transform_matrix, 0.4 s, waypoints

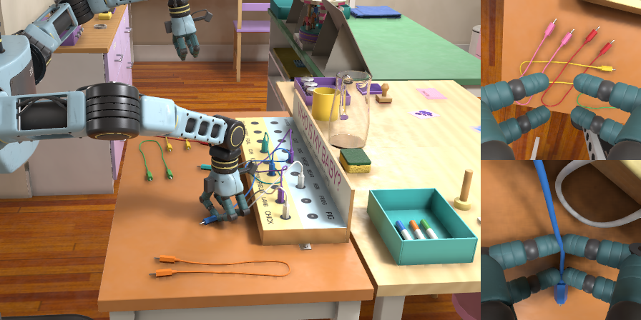R 552 -102 -10, 0 0 -100, 55 -83 0, 0, tips 19 -6 107, 19 7 107, -19 9 107, -19 -8 107. L 482 430 224, 16 4 -99, 20 -98 0, 19, tips 19 18 109, 19 -18 109, -19 -18 109, -19 18 109. Base. Camera 461 -1283 696, 10 90 -42, 100 -9 2
right matrix: 0.833 0.554 0.003 0.552 0.554 -0.833 0.001 -0.102 0.003 0.001 -1.000 -0.010; gripper: 0.000; thumb: 0.019 -0.006 0.107; index: 0.019 0.007 0.107; middle: -0.019 0.009 0.107; ring: -0.019 -0.008 0.107
left matrix: 0.967 0.196 0.163 0.482 0.192 -0.981 0.037 0.430 0.167 -0.004 -0.986 0.224; gripper: 0.019; thumb: 0.019 0.018 0.109; index: 0.019 -0.018 0.109; middle: -0.019 -0.018 0.109; ring: -0.019 0.018 0.109
base: 0.000 0.000 0.000

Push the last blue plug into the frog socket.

right matrix: 0.832 0.554 0.003 0.551 0.554 -0.832 0.001 -0.103 0.003 0.001 -1.000 0.022; thumb: 0.019 -0.003 0.107; index: 0.019 0.003 0.106; middle: -0.019 0.005 0.106; ring: -0.019 -0.004 0.106
left gripper: 0.020; middle: -0.019 -0.017 0.109
